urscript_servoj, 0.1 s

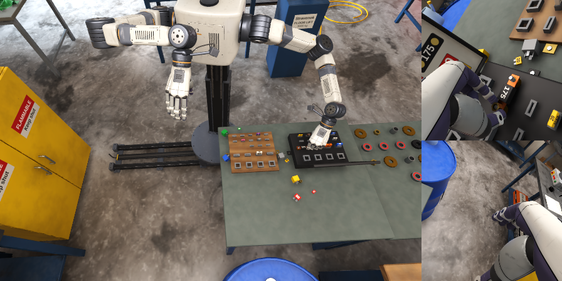R joints 113 18 -85 100 -103 93 -98, 521 19 1380, 0 0 -100, 100 0 0, 96, tips 15 -12 123, 21 106 124, 4 106 125, -13 107 122, -28 104 102. L joints -43 59 28 88 99 -45 -55, 343 576 953, 0 -1 -100, -94 35 -1, 4, tips 19 -33 124, 15 -60 126, 6 -44 65, -10 -41 58, -22 -40 53. Torso joints 892. Base. Camera 1008 240 2019, -48 -14 -86, -22 98 -4
servoj([1.9729, 0.3099, -1.4752, 1.7535, -1.7955, 1.6318, -1.7151]) # right
rq_move(0) # right
set_thumb([0.015, -0.012, 0.123]) # right
set_index([0.021, 0.106, 0.124]) # right
set_middle([0.004, 0.106, 0.125]) # right
set_ring([-0.013, 0.107, 0.122]) # right
set_little([-0.028, 0.104, 0.102]) # right
servoj([-0.7486, 1.0228, 0.4954, 1.5282, 1.7291, -0.7884, -0.9652]) # left
rq_move(245) # left
set_thumb([0.019, -0.033, 0.124]) # left
set_index([0.015, -0.060, 0.126]) # left
set_middle([0.006, -0.044, 0.065]) # left
set_ring([-0.010, -0.041, 0.058]) # left
set_little([-0.022, -0.040, 0.053]) # left
set_torso([0.892])
set_base([0.000, 0.000, 0.0000])

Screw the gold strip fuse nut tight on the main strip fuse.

servoj([-0.7570, 1.0228, 0.5043, 1.5355, 1.7261, -0.7902, -0.9592]) # left
rq_move(231) # left
set_thumb([0.019, -0.029, 0.124]) # left
set_index([0.015, -0.063, 0.125]) # left
set_little([-0.021, -0.040, 0.053]) # left
